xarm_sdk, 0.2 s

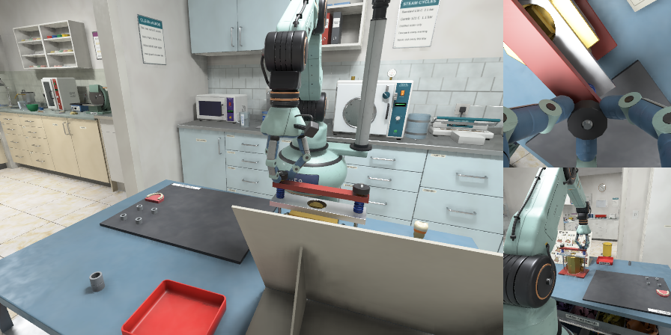R 555 61 1062, 0 0 -100, 38 -92 0, 25, tips 0 -21 146, 18 10 146, -18 10 146. Base. Camera 1071 222 1262, -86 -39 -32, -41 91 0
arm.set_servo_cartesian([555.5, 61.1, 1062.2, 179.8, -0.2, 22.6])
arm.set_gripper_position(150)
arm.move_thumb(0.0, -20.7, 145.5)
arm.move_index(17.7, 10.0, 145.5)
arm.move_middle(-18.1, 9.8, 145.8)
base.move(0.0, 0.0, 0.0)

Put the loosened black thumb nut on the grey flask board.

arm.set_servo_cartesian([555.7, 61.0, 1063.1, 179.8, -0.2, 48.1])
arm.set_gripper_position(60)
arm.move_thumb(0.0, -9.5, 140.4)
arm.move_index(3.3, 1.9, 138.2)
arm.move_middle(-2.7, 2.0, 137.5)
base.move(-0.2, 0.0, 0.0)
